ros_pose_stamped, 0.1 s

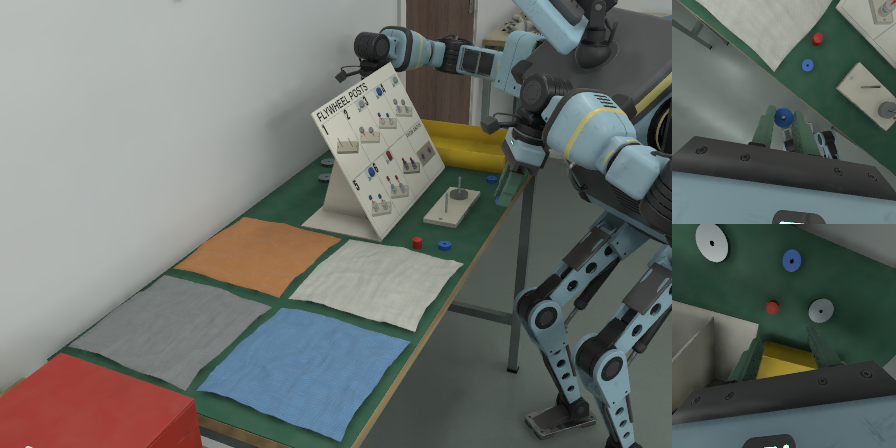R 406 -503 79, -1 4 -100, -34 -94 -3, 61. L 443 125 134, 27 -13 -95, -42 -91 0, 25. Base. Camera 1205 1135 721, -34 -82 -46, -92 40 -4
right_pose: {position: {x: 0.4058, y: -0.5026, z: 0.0793}, orientation: {x: -0.985, y: 0.173, z: 0.007, w: 0.018}}
right_gripper: {position: 0.0606}
left_pose: {position: {x: 0.4430, y: 0.1250, z: 0.1337}, orientation: {x: 0.964, y: -0.215, z: 0.150, w: 0.034}}
left_gripper: {position: 0.0249}
base: {forward: 0.0000, left: 0.0000, turn_left: 0.000}

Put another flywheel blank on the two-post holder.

right_pose: {position: {x: 0.4099, y: -0.5057, z: 0.0797}, orientation: {x: -0.983, y: 0.181, z: 0.006, w: 0.013}}
left_pose: {position: {x: 0.4431, y: 0.1249, z: 0.1344}, orientation: {x: 0.964, y: -0.215, z: 0.150, w: 0.034}}
left_gripper: {position: 0.0199}
base: {forward: 0.0001, left: 0.0001, turn_left: 0.000}
